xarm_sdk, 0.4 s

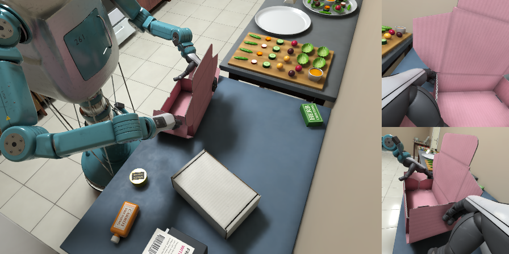R 477 -184 105, -29 31 -90, 72 69 0, 60, tips 15 9 124, 21 84 125, 4 85 125. L 495 92 53, -2 -77 -63, -99 -8 13, 96, tips 24 36 107, 22 -127 110, 4 -126 111. Base. Camera 783 -652 790, -25 57 -78, 94 33 -5
right.set_servo_cartesian([476.6, -184.3, 105.1, -179.9, -25.2, 133.6])
right.set_gripper_position(534)
right.move_thumb(15.3, 9.2, 123.8)
right.move_index(20.6, 84.0, 125.4)
right.move_middle(4.1, 85.0, 125.3)
left.set_servo_cartesian([495.0, 92.0, 52.8, 168.3, -49.7, -76.2])
left.set_gripper_position(850)
left.move_thumb(23.7, 36.0, 107.5)
left.move_index(21.7, -126.5, 109.8)
left.move_middle(3.7, -126.3, 111.1)
base.move(0.0, 0.0, 0.0)

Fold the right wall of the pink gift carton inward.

right.set_servo_cartesian([487.4, -127.0, 111.3, -179.8, -16.3, 149.2])
right.set_gripper_position(540)
right.move_thumb(15.2, 9.2, 123.8)
right.move_index(21.5, 86.0, 125.4)
right.move_middle(4.1, 85.4, 125.3)
left.set_servo_cartesian([493.1, 91.2, 45.5, 170.1, -49.5, -77.8])
left.move_thumb(15.7, 29.8, 111.8)
left.move_index(21.4, -123.5, 111.7)
left.move_middle(4.3, -124.9, 112.1)
base.move(-0.1, -0.1, 0.0)
